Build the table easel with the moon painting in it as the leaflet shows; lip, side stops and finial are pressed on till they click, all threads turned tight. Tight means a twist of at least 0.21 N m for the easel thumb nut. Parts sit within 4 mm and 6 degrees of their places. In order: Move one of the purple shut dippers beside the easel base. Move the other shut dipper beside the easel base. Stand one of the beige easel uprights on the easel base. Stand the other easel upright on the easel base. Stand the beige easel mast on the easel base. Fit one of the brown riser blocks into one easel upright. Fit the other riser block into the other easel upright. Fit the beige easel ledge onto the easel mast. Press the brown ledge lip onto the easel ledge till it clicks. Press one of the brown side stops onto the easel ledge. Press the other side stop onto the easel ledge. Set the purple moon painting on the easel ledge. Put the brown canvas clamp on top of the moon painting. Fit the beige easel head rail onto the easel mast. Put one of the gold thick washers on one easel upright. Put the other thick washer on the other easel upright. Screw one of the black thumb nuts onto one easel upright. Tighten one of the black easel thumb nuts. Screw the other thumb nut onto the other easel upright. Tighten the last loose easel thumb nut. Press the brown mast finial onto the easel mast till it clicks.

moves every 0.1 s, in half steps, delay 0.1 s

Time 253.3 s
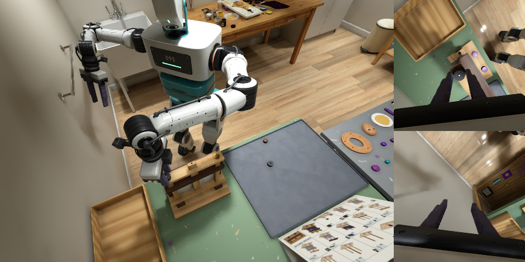C553 R365664421484594470588500453067e351617511 L465650312500600500496500600037e527595352

hold
hold
L500500500500500500485
hold
hold
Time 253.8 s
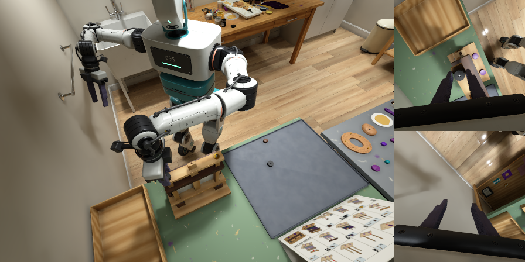C553 R365664421484594470588500453067e351617511 L465650312500600500491500600037e527596352

hold
hold
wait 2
L500500500500502500492
hold
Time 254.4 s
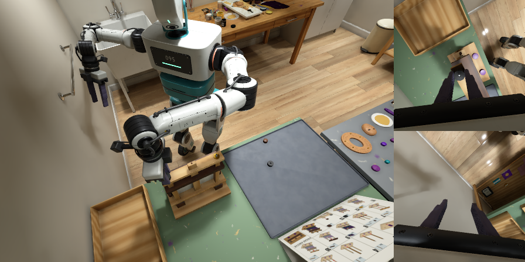C553 R365664421484594470588500453067e351617511 L465650312500600500492500600028e527596352

hold
L500500500500542500490
L500500500500584500500
L500500500500598500500e504504501
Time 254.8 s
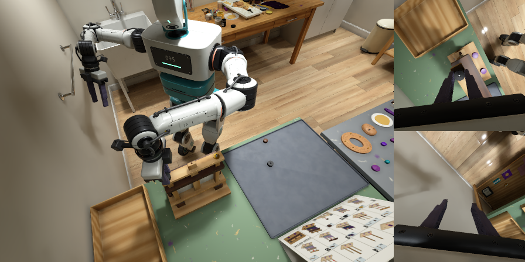C553 R365664421484594470588500453067e351617511 L465650312501600500514500599028e527596352

L500500500500598500500
L499500502500598500500
L500500500500598500500e501502498
L500500500500600500500
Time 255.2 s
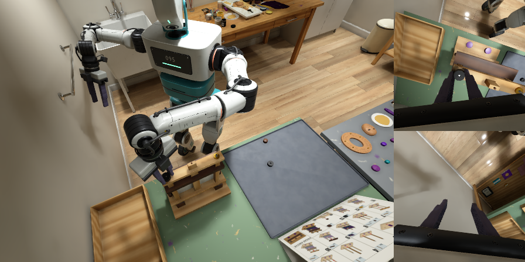C553 R365664421484594470588500453067e351617511 L465650312501600500578500563028e527597352

L500500500502600501500
L500500500503598500500
L500500500500598500500e500500500
L499500502500600500500
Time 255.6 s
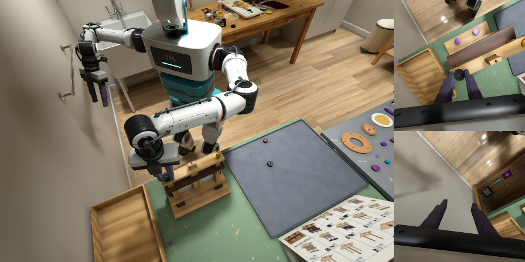C553 R365664421484594470588500453067e351617511 L465650312500600500600500492028e527598351

L500500500500596500500
L500500500500574500500
L500500500500552500500
L500500500500542500500
